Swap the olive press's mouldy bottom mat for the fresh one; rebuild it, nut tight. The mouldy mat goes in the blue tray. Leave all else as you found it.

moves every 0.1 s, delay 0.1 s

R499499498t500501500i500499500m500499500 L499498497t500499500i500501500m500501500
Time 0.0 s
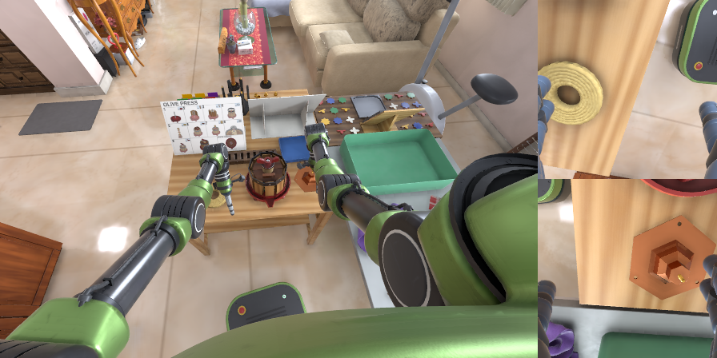C559 R551719384500600500472500596126t500425646i512574647m488574647e548633319 L457719359500600500528500404126t500575645i512426647m488426647e448624299

R499500499503500501500t500509500i500491500m500491500 L500498494502504501500t500491500i500509500m500509500
R497502501507500502500t500512500i500488500m500488500 L501498489505510503500t500488500i500512500m500512500
R496505503511500503500t500511499i500489499m500489499 L502498482509518505500t500489500i500511500m500511500
R494507505516500504500t500506500i500498500m500498500 L503497475513526507500t500489500i500511500m500511500
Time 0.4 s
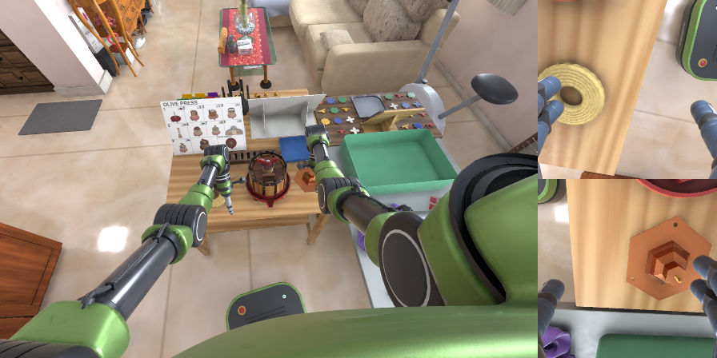C559 R551720385499600504472496596111t500435646i512563647m488563647e549635317 L457719358498600503521503402112t500565646i512436647m488436647e448628294

R493509506519500505500t500509501i500494501m500494501 L503496469515532509500t500489500i500511500m500511500
R492510507521500506500t500504500i500496500m500496500 L503496467517535510500t500489500i500511500m500511500
R492510508521500506500t500509501i500492501m500492501 L503496466517536510500t500489500i500511500m500511500
R493509508519500506500t500499499i500501499m500501499 L502497467517537509500t500489500i500511500m500511500
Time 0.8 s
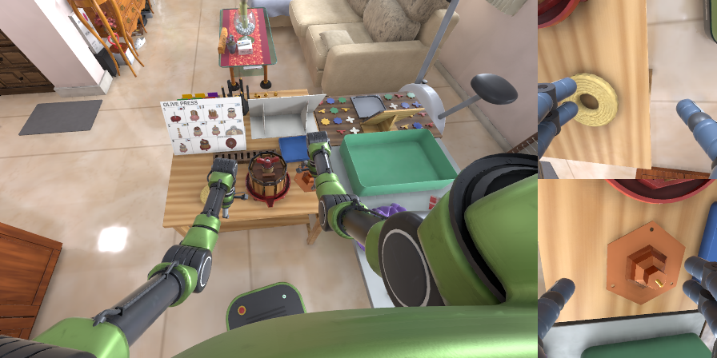C559 R548723388493597524473475593097t500443646i512557647m488557647e549641308 L458718349493597522485520403086t500552646i512449647m488449647e450644273

R494507506516500504500i500501499m500501499 L502497467517537509500t500489500i500511500m500511500
L502497467517538508500t500489500i500511500m500511500
R498501501505500501500 L502497466516538506500t500489500i500512500m500512500
L502497466513539504500t500488500i500512500m500512500
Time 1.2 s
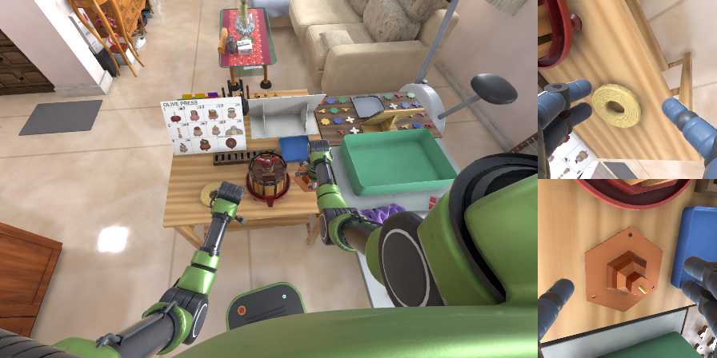C559 R546725391489591540475459588098t500442645i512557646m488557646e549646300 L459717340498591542445534424059t500539646i512462647m488462647e449653249

L501497467509538502500t500488500i500512500m500512500
L501497471506535501500t500487500i500513500m500513500
L501497477504527501500t500494498i500504499m500504499
L500498486502517500500t500497500i500502500m500502500
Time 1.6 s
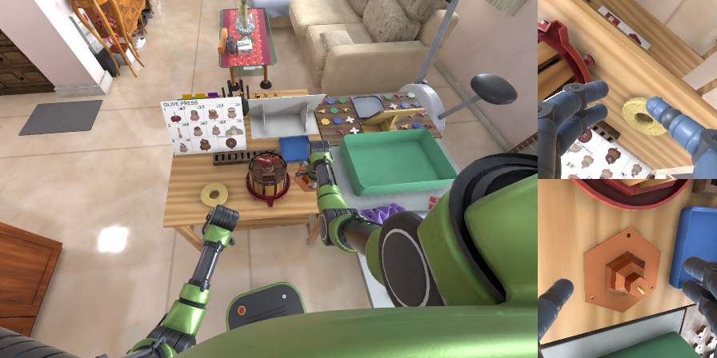C559 R546725391488591540475458587098t500442645i512557646m488557646e550646300 L460716329518586548417539460028t500523646i512477647m488477647e443655226

Lt500496499i500503499m500503499
Lt500487496i500511497m500511497
Lt500498500i500504500m500504500
Lt500494498i500505499m500505499
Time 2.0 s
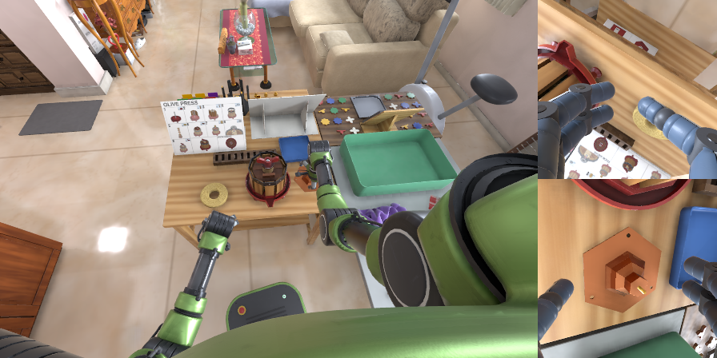C559 R546726391488591540475458587098t500442645i512557646m488557646e550646300 L460716328521586547414540467016t500516643i512483645m488483645e443655223

Lt500505502i500498501m500498501
Li500498501m500498501
R500499498 L500499498
R499499497
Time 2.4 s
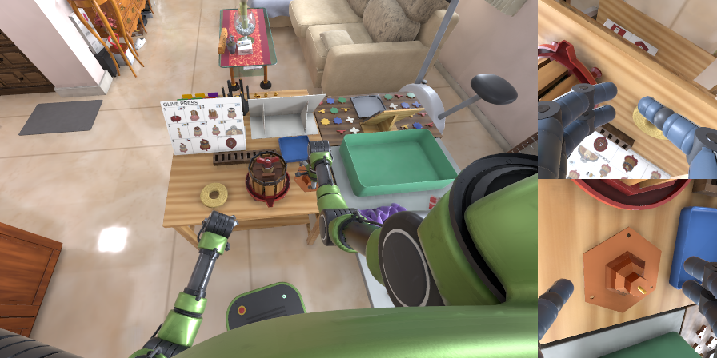C559 R546725391488591540475458587098t500442645i512557646m488557646e550646300 L460716328521586547415540466020t500519645i512482646m488482646e443655223

L500499498
hold
hold
hold
B502503494
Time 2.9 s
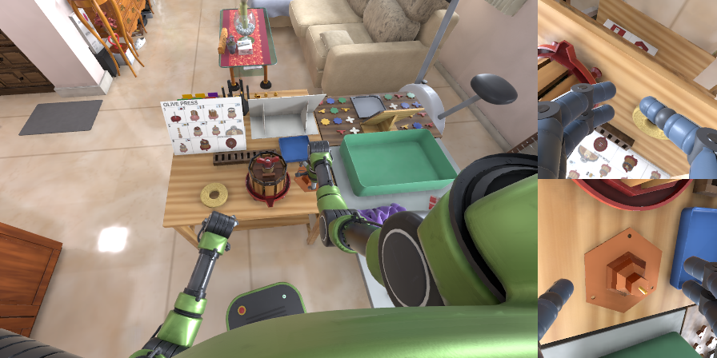C559 R546726391488591540475458587098t500442645i512557646m488557646e550646300 L460715327521586547415540466021t500520645i512482647m488482647e442655223

B505509482
B510516468
R498499500 B514522454
B518528443
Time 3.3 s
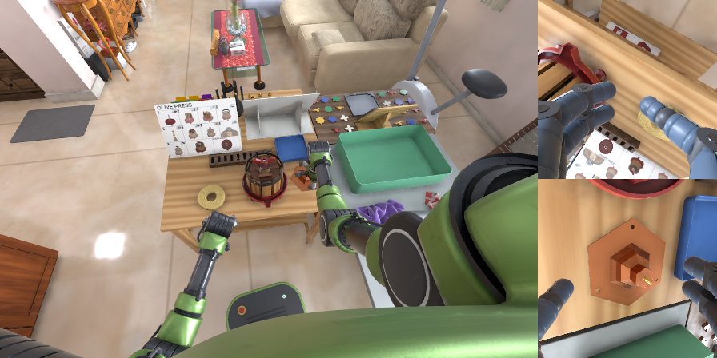C559 R545726391488591540475458587098t500442645i512557646m488557646e548646300 L459715328521586547414539466021t500520645i512482647m488481647e441655224

B521532434
B523535429
B523535426
B523534428
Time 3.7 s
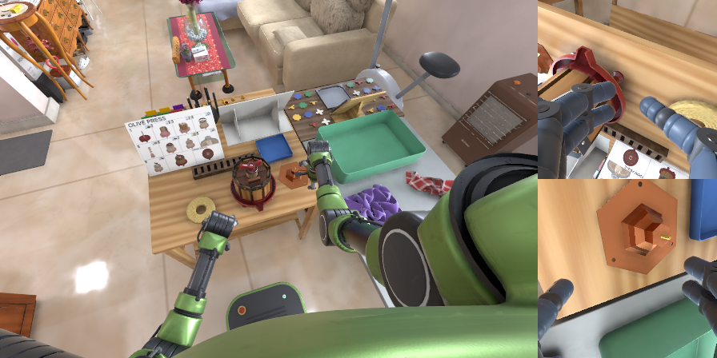C559 R546725391489591540475458587098t500442645i512557646m488557646e550646301 L460715328521586547415540466021t500520645i512482647m488481647e443655224

B522532432
B519529439
B516525449
B512519462
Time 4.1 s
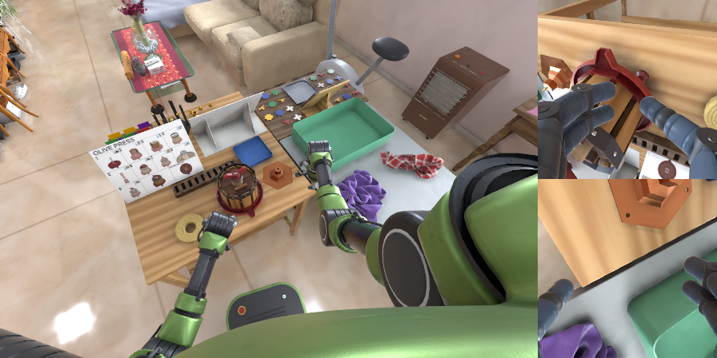C559 R547726391489591540475458587098t500442645i512557646m488557646e550646299 L461716327521586547415540466021t500520645i512481647m488481647e442655224

B507511476
hold
hold
hold
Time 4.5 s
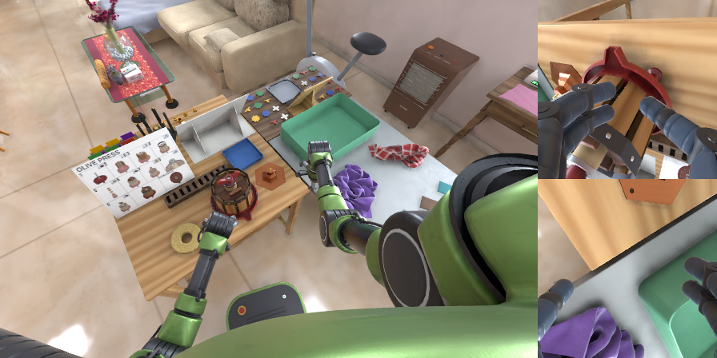C559 R547725390489591540475458587098t500442645i512557646m488557646e551646299 L461716327521586547415540466021t500520645i512481647m488481647e444655222

hold
hold
hold
hold
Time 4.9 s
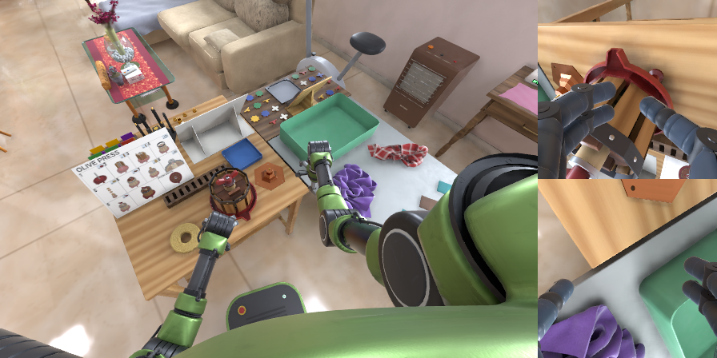C559 R546726391488591540475458587098t500442645i512557646m488557646e549646300 L460715327521586547414539466021t500520645i512481647m488481647e442655223

hold
hold
hold
R500502499 L500502499
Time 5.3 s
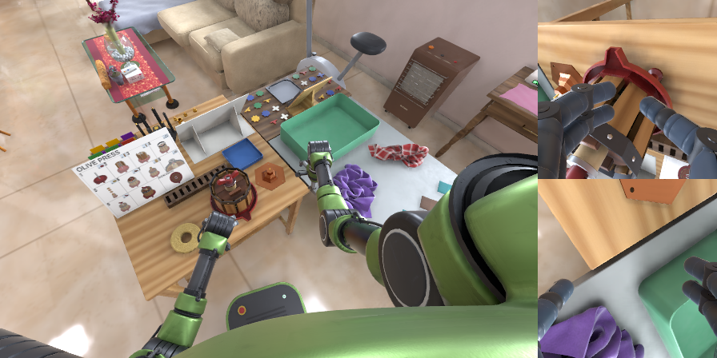C559 R546726391489591540475458587098t500442645i512557646m488557646e550646300 L460715327521586547415540466021t500520645i512481647m488481647e443655223

R500509499e500508502 L500509499e500509501
R499518499e500517502 L499519500e500518501
R499526499e500524502 L499527499e500525501
R500529499e500526502 L500530499e500527501
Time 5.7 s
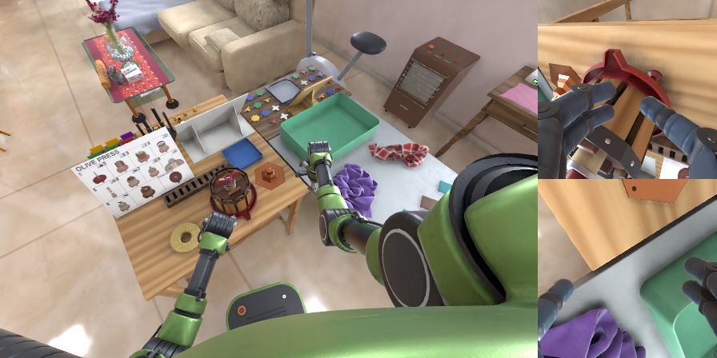C559 R546726391488591540475458587098t500442645i512557646m488557646e550646300 L460716327521586547415540466021t500520645i512481647m488481647e442655223

R500527499e500526502 L500527499e500527501
R500521499e500527500 L500521499e500527500
hold
hold
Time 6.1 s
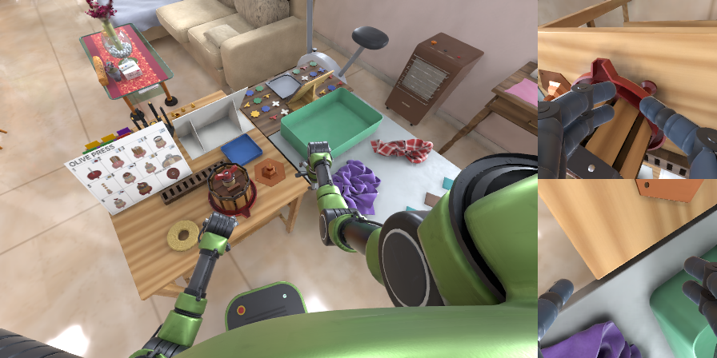C559 R546726391488591540475458587098t500442645i512557646m488557646e549647300 L460716327521586547415540466021t500520645i512481647m488481647e442655223

hold
hold
R490488497501508501500 L500500499
R479475494502517503500
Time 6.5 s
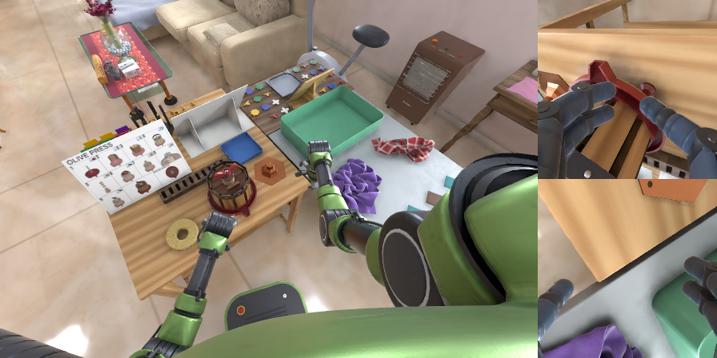C559 R546725391488591540475458587098t500442645i512557646m488557646e550646300 L460715327521586547415540466021t500520645i512481647m488481647e442655223

R467461491502527505500
R460453489503534506500
R455448489503537507500
R453447488502538508500
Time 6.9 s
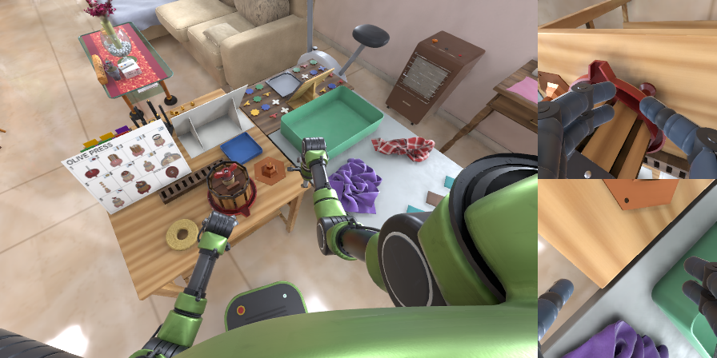C559 R536713389498589545505455589098t500442645i512557646m488557646e546649293 L460715327521586547415540466021t500520645i512481647m488481647e442655223

R453446489499538510500
R454446489496538511500
R454446490493538513500
R453447490492537515500
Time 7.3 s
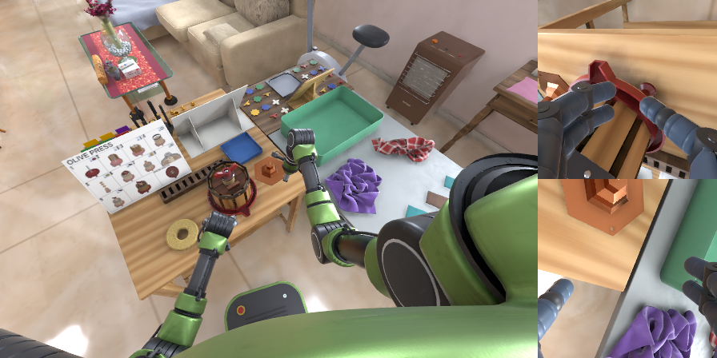C559 R523697386507589544542457580098t500442645i512557646m488557646e544649291 L460715327521586547415540466021t500520645i512481647m488481647e443655223

R450451489491537515500
R446456488491537515500
R443465487490538514500
R440475487489539512500
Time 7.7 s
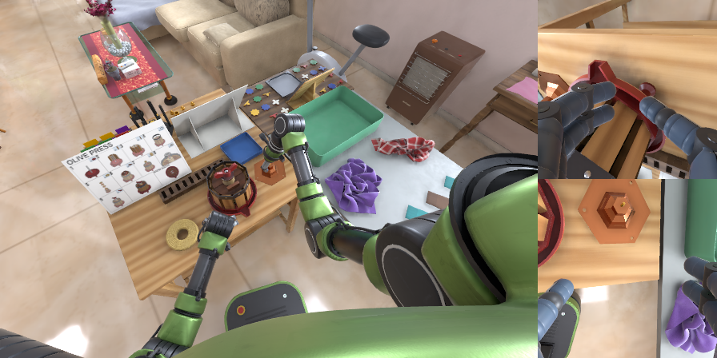C559 R506681383509594532578473557098t500442645i512557646m488557646e539647295 L460715327521586547415540466021t500520645i512481647m488481647e443655223

R437485487489540511500
R434492486489540510500
R432496485489539510500
R432498485489538510500
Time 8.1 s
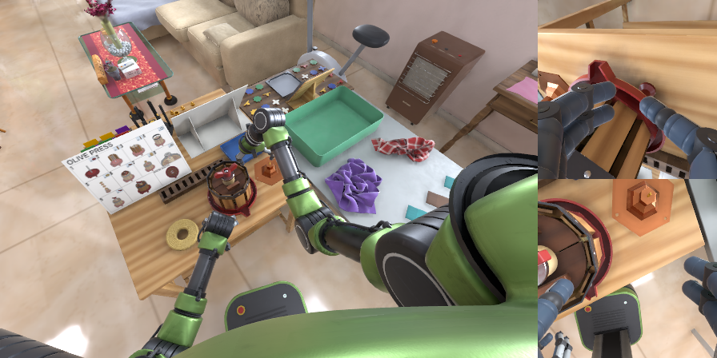C559 R486675379508598516598489519098t500442645i512557646m488557646e533645298 L460715327521586547415540466021t500520645i512481647m488481647e443655223

R438499486490534509500
R448500488492529507500
R466499492495519505500
R483499495498510503500
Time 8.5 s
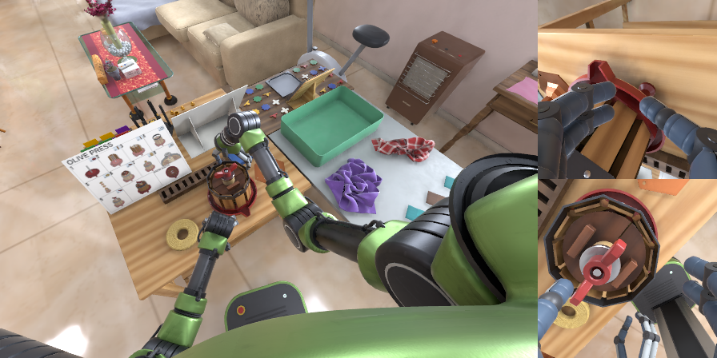C559 R465675374502600502598498480098t500442645i512557646m488557646e526643299 L460715327521586547415540466021t500520645i512481647m488481647e443655223

R495499498
hold
hold
hold
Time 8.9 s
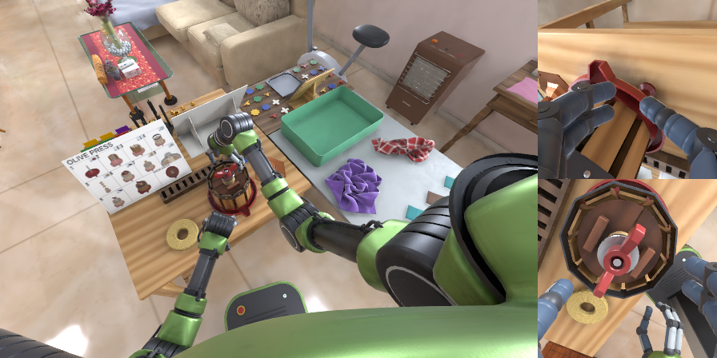C559 R460675373500600500596500471098t500442645i512557646m488557646e524642299 L460715327521586547415540466021t500520645i512481647m488481647e443655223

hold
hold
R502500500
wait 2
R501499499
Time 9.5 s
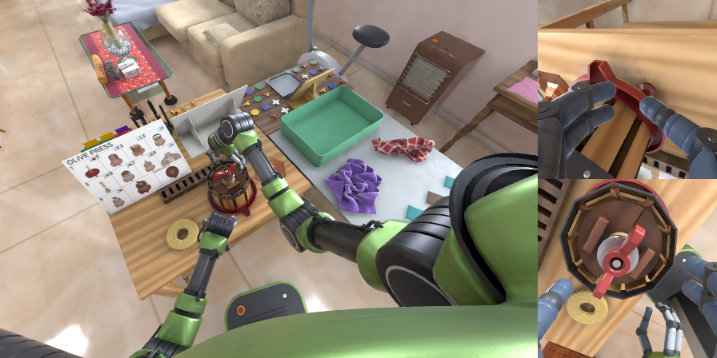C559 R461675373500600500596500471098t500442645i512557646m488557646e524642299 L460715327521586547415540466021t500520645i512481647m488481647e443655223

hold
hold
R503511496500501500500
R505523494
R505534494
